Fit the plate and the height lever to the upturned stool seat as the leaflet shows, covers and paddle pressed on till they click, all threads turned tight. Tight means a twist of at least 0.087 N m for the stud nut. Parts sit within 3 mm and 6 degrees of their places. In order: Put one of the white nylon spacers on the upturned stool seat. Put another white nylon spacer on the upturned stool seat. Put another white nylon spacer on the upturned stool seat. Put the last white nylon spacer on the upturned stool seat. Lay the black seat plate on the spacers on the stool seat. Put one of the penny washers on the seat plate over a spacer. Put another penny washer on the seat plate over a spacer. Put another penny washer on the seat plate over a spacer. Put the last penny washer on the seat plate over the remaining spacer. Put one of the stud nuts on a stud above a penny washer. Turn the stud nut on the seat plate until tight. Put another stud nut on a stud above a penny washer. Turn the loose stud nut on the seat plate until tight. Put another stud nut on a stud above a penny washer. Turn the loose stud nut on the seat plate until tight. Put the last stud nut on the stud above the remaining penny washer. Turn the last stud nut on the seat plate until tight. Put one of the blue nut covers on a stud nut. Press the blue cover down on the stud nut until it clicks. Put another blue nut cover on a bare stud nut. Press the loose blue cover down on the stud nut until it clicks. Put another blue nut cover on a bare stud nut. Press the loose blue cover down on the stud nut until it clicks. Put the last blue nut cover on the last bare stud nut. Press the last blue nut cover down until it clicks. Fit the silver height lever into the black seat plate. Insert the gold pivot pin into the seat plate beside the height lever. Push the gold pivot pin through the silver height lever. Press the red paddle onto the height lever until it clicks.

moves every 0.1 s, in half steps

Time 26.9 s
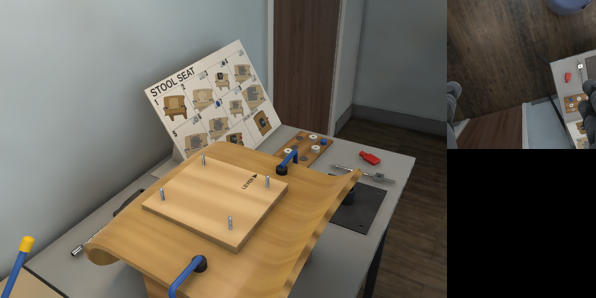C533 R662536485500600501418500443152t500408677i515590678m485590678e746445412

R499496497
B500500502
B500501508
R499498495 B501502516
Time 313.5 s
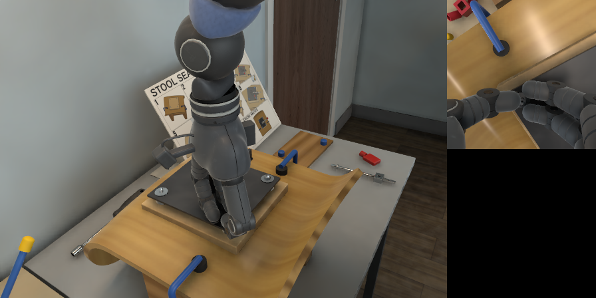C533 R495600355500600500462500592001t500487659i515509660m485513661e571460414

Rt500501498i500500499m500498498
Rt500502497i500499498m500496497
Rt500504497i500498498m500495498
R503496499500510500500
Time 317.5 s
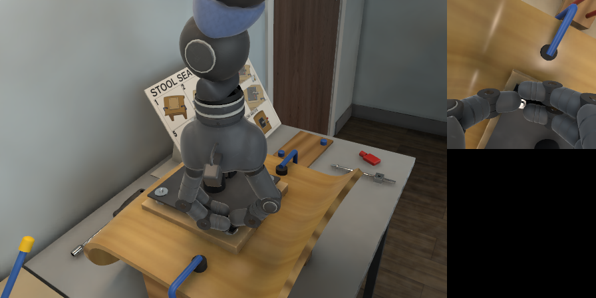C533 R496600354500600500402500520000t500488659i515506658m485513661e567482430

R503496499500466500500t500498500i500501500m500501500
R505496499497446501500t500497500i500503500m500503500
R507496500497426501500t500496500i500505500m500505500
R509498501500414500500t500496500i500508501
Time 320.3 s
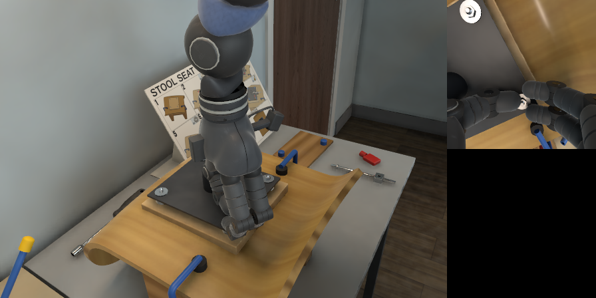C533 R498600357501600500542500409002t500488659i515509660m485516660e571475427

Rt500506495i500495497m500494497
Rt500514490i500490493m500487493
Rt500519484i500486490m500483490
R505496496500512500500i500489493
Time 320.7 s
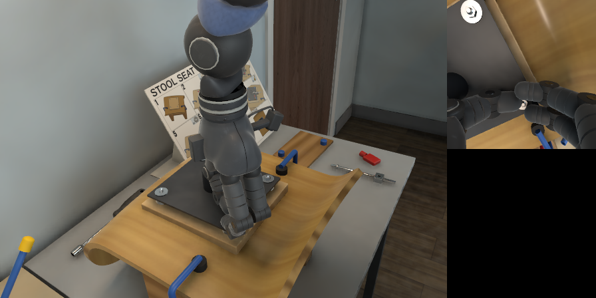C533 R498600357501600500541500409000t500489658i515501655m485514659e571475427

R506496494500534500500t500521484i500490494m500481490
R507496492500556500500m500480490
R505496491500570500500i500490494
R503496490500580500500t500522484
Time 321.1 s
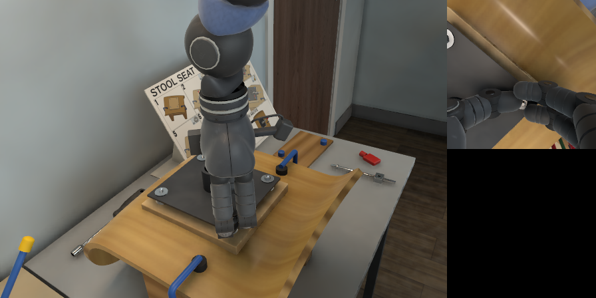C533 R498600356501600499499499400000t500489659i515500656m485514660e571477428

R503498490502582501500m500479489
R503498490502582501500t500523483i500490493
R502498489500582500500
R501498491499582502500m500478488
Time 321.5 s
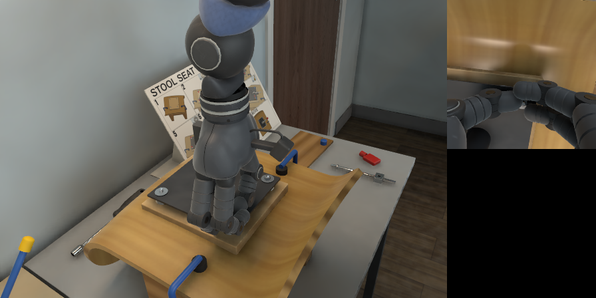C533 R498600355500600500449500414000t500490659i515500657m485514661e570479429

R498498492500584500500
R498498492500584500500
R497498489502582501500
R496498491502564501500
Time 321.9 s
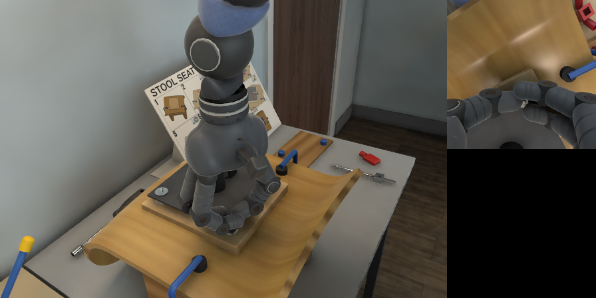C533 R497600355500600500408500460000t500490659i515500657m485513661e569481430

R498498492499532502500
Ri500489493m500479487
Ri500489492
R500498493500500500500
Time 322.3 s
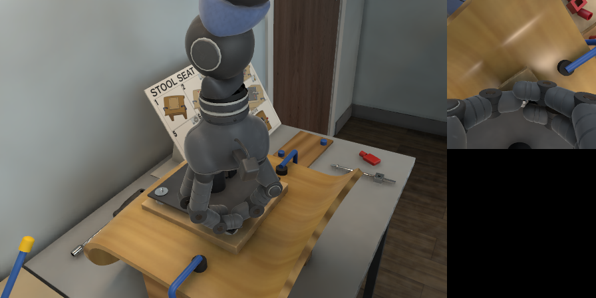C533 R497600355500600500404499473000t500490659i515500657m485513661e569482430

Rt500523483
hold
Rt500512492i500495496m500489494
Rt500500499i500499500m500499500
Rt500498500i500501500m500501500
